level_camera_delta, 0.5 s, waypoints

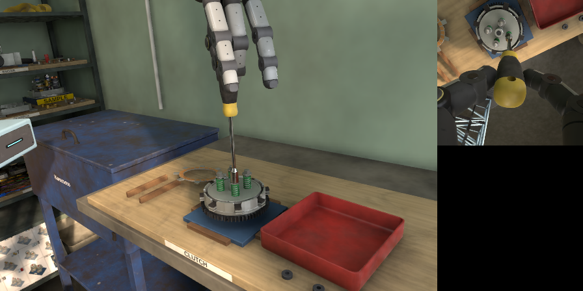R 11 66 563, 0 100 -1, 30 -1 -95, 26, tips 0 -26 175, 30 95 176, 0 23 177, -30 100 175. Camera 371, -2 32 95, 100 7 0

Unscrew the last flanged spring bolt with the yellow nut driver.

R501500502500399500485t500513496i500500500m500480493r500500500
